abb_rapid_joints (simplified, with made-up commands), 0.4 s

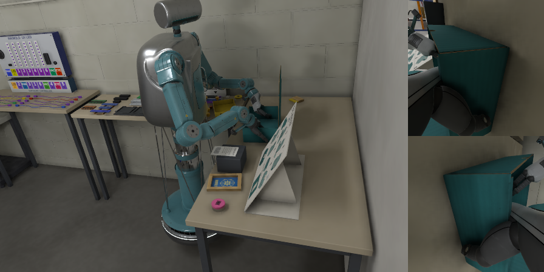R joints 22 36 -46 110 26 -49 -53, 463 -139 24, 65 -19 -73, 6 98 -20, 7, tips 20 36 124, 21 59 125, 5 57 123. L joints 14 26 -31 105 43 -49 -86, 476 113 28, 72 0 -70, 12 99 12, 8, tips 16 -28 124, 20 -51 126, 4 -50 125. Torso joints 345. Base. Camera 462 -1526 811, -19 86 -47, 98 16 -12
T_ROB_R: MoveAbsJ [21.7,36.2,-46.4,110.0,26.4,-49.1,-52.7], v10, fine, tool0;
T_ROB_R: g_MoveTo 6.9;
T_ROB_R: Set_thumb [20.4,36.1,123.5];
T_ROB_R: Set_index [21.5,59.3,124.7];
T_ROB_R: Set_middle [4.5,56.6,123.1];
T_ROB_L: MoveAbsJ [14.3,26.2,-31.0,105.0,43.2,-49.0,-86.0], v10, fine, tool0;
T_ROB_L: g_MoveTo 7.9;
T_ROB_L: Set_thumb [15.5,-27.7,123.7];
T_ROB_L: Set_index [20.3,-51.3,125.9];
T_ROB_L: Set_middle [3.7,-49.9,124.8];
Set_torso [345.3];
Set_base [0.0,0.0,0.0];

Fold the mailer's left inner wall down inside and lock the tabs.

T_ROB_R: MoveAbsJ [21.6,36.2,-46.4,110.0,26.1,-49.1,-52.6], v10, fine, tool0;
T_ROB_R: g_MoveTo 26.1;
T_ROB_R: Set_thumb [17.3,23.4,123.5];
T_ROB_R: Set_index [21.4,71.6,124.7];
T_ROB_R: Set_middle [4.5,69.0,124.2];
T_ROB_L: MoveAbsJ [14.2,26.2,-31.0,105.0,42.9,-48.9,-85.9], v10, fine, tool0;
T_ROB_L: g_MoveTo 28.9;
T_ROB_L: Set_thumb [15.4,-17.4,123.7];
T_ROB_L: Set_index [20.4,-68.3,125.5];
T_ROB_L: Set_middle [3.7,-65.9,124.7];
Set_base [0.0,-0.1,0.0];
